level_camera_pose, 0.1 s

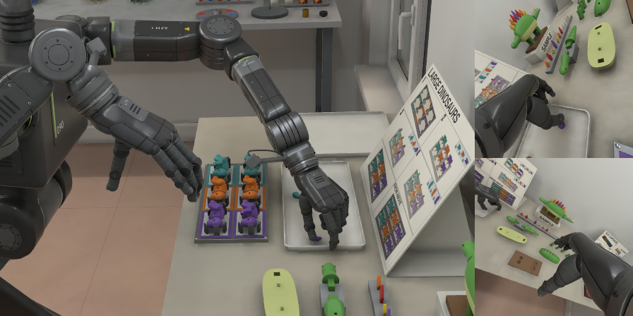R -137 493 890, 0 100 0, 99 0 -12, 96, tips 15 -12 123, 21 106 124, 4 106 125, -13 107 122, -28 104 102. L 134 799 1195, 8 99 -11, -56 13 82, 28, tips 15 -17 124, 15 -76 125, 6 -43 74, -10 -40 66, -22 -39 59. Base. Camera 827, -2 46 89, 100 4 0
R466623473500600500599500488096t500500500i500500500m500500500r500500500l500500500 L534700549508599489444513582028t500500500i500500500m500500500r500500500l500500500 B500500500

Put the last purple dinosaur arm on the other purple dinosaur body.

L534699550508599489444513582027i501500500
